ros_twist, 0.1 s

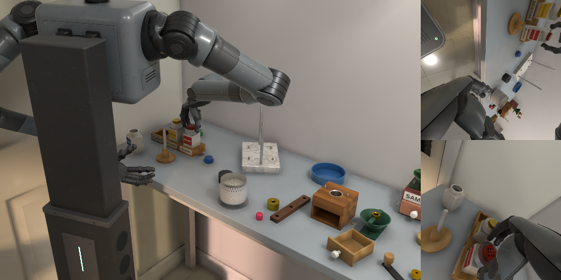R 461 -87 109, -1 0 -100, 56 83 0, 54, tips 17 11 123, 27 82 125, 6 82 125, -13 41 62. L 100 -67 143, 20 -91 35, -35 27 90, 96, tips 17 13 122, 29 -106 123, 6 -107 125, -18 -107 121. Base. Camera -967 -680 818, 84 30 -45, 34 -94 0

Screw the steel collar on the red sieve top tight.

right_twist: {linear: {x: 0.000, y: 0.000, z: 0.000}, angular: {x: 0.00, y: 0.00, z: 0.00}}
right_gripper: {position: 0.054}
right_thumb: {thumb_x: 0.000, thumb_y: 0.000, thumb_z: 0.000}
right_index: {index_x: 0.000, index_y: 0.000, index_z: 0.000}
right_middle: {middle_x: 0.000, middle_y: 0.000, middle_z: 0.000}
right_ring: {ring_x: 0.000, ring_y: 0.000, ring_z: 0.000}
left_twist: {linear: {x: 0.000, y: 0.000, z: 0.000}, angular: {x: 0.00, y: 0.00, z: 0.00}}
left_gripper: {position: 0.096}
left_thumb: {thumb_x: 0.000, thumb_y: 0.000, thumb_z: 0.000}
left_index: {index_x: 0.000, index_y: 0.000, index_z: 0.000}
left_middle: {middle_x: 0.000, middle_y: 0.000, middle_z: 0.000}
left_ring: {ring_x: 0.000, ring_y: 0.000, ring_z: 0.000}
cmd_vel: {linear: {x: 0.000, y: 0.000}, angular: {z: 0.00}}
